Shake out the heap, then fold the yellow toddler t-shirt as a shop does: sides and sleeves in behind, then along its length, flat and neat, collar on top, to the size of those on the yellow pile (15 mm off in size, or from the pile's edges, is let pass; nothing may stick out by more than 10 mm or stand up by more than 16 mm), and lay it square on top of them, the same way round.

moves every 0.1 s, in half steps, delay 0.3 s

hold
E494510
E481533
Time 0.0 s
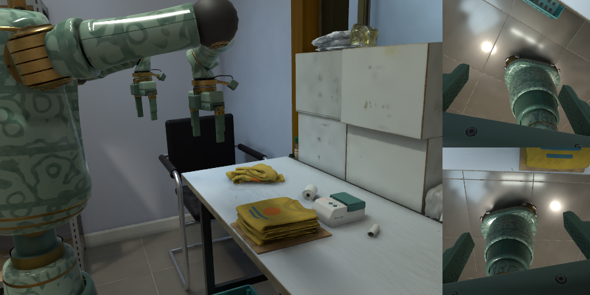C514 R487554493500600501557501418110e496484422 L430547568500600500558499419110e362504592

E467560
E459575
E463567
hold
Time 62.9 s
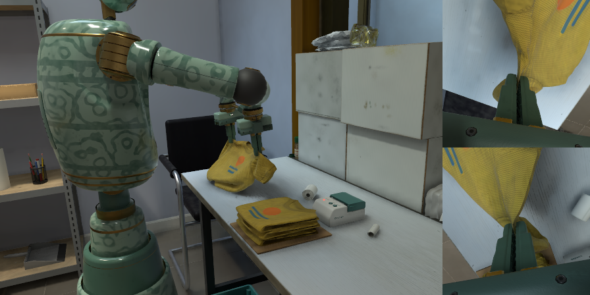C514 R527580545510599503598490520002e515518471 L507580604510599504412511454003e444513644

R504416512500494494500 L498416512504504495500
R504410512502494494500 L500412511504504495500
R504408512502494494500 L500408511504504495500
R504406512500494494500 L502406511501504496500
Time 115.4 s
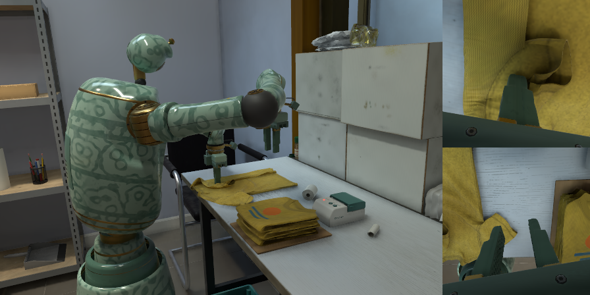C514 R537576532500600500552500414030e520531462 L490619579500600500536500407000e465567647

L506500472
L506500472
L506498474
L505498476
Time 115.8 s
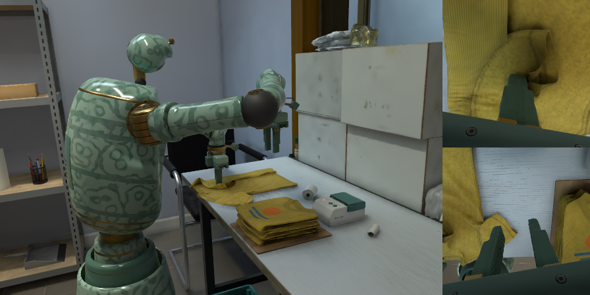C514 R537576532500600500552500414030e520531462 L492619574500600500536500407000e468568642

L505500476
L504500478
L502500477
L502498477
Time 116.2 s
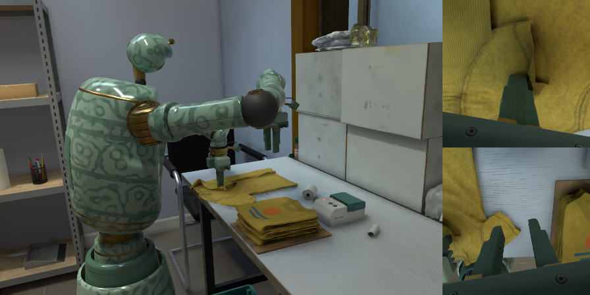C514 R537576532500600500552500414030e520531462 L493619568500600500536500407000e471568637

L505498476
L507498477498500499510
L505492476498500499507
L504484478
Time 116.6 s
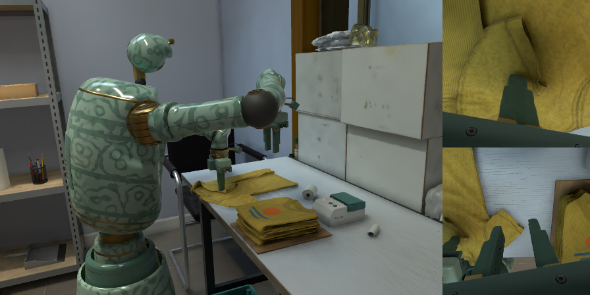C514 R537576532500600500552500414030e520531462 L494619563500600500536500407000e473567632

L505472476e513484477
L507462477500500500506e513478477
L506460479
L504460478500502500507
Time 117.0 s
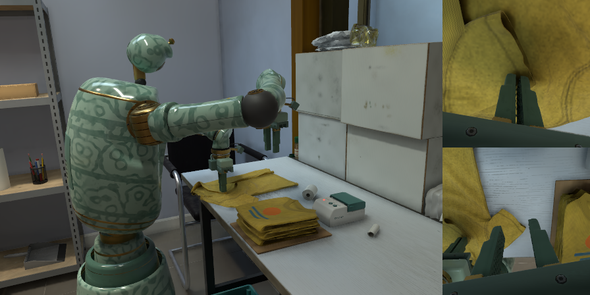C514 R537576532500600500552500414030e520531462 L495617558500600500536500407004e475566628

L504462478500512500500
L505460476500522500506
L503462475500528500500
L502464477500528500507
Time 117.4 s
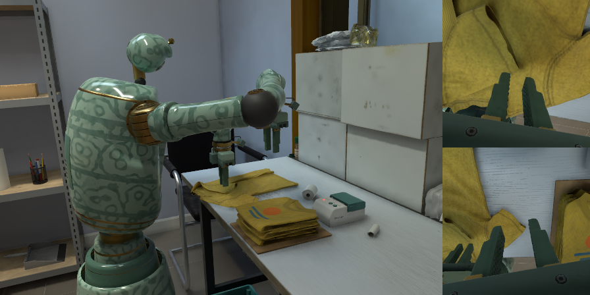C514 R537576532500600500552500414030e520530462 L497609553500600500536500407017e478560624

L502470484500522500500e505490481
L501478487500516500500
hold
L501496498
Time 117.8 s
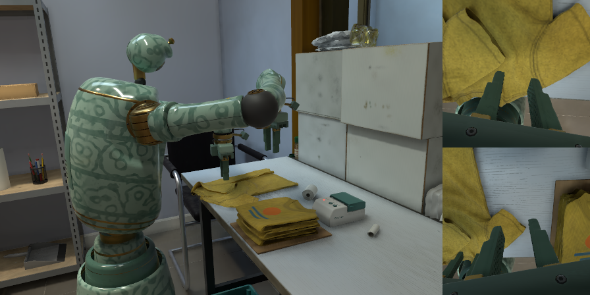C514 R537576532500600500552500414030e520530462 L498601548500600500518500402030e480555619

hold
hold
B500499500
B500492500
B500479500
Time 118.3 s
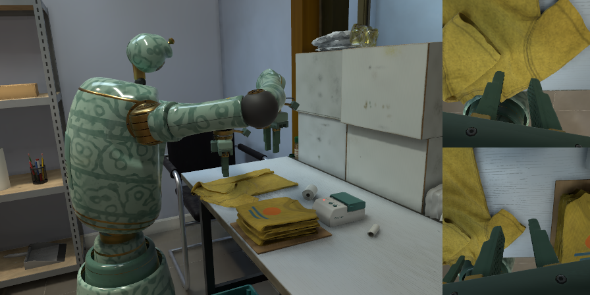C514 R537576532500600500552500414030e520530462 L498598547499600500511500401030e481554617

B500468500
B500466500
B500473500
B500486500
